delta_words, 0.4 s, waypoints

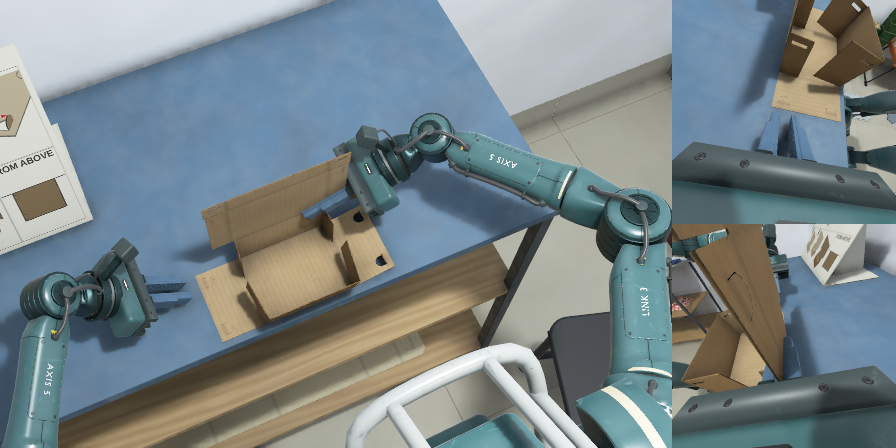R -28 1185 600, -85 38 -36, -42 -8 91, 1. L -220 1241 492, 68 66 32, 42 0 -91, 14. Base. Camera 1262, 1 90 44, 100 -1 0

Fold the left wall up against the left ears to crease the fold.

R right 1 up 8 near 3 tipaway 1 tipleft 1 close 1 L right 3 down 1 away 2 tipaway 0
